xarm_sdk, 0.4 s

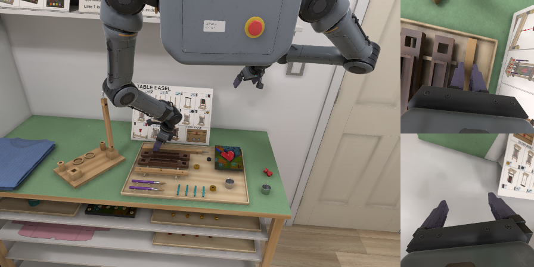R 480 -231 1134, 64 11 -76, -28 96 -9, 94. L 385 210 824, 7 41 -91, 99 -15 0, 18. Base. Camera -728 149 1593, 84 -12 -52, -11 -99 5
right.set_servo_cartesian([480.0, -231.0, 1134.2, -173.1, 40.2, -159.3])
right.set_gripper_position(850)
left.set_servo_cartesian([384.6, 210.2, 824.1, 179.7, -24.7, 81.5])
left.set_gripper_position(164)
base.move(0.0, 0.0, 0.0)

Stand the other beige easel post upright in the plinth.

right.set_servo_cartesian([479.9, -231.1, 1134.2, -173.1, 40.2, -159.3])
left.set_servo_cartesian([384.6, 210.2, 832.0, 179.7, -24.7, 81.5])
left.set_gripper_position(0)
base.move(-0.2, 0.2, 0.0)
